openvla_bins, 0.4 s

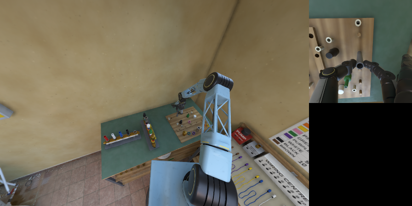R 291 105 1263, -1 65 76, -32 -72 61, 15, tips 0 -22 175, 30 118 163, 0 16 177, -30 119 162. Base. Head 3 47. Camera 1103, 0 -68 -73

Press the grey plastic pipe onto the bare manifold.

128 119 118 128 128 128 0 128 128 128 128 124 131 128 128 128 128 120 133 128 128 128 128 128
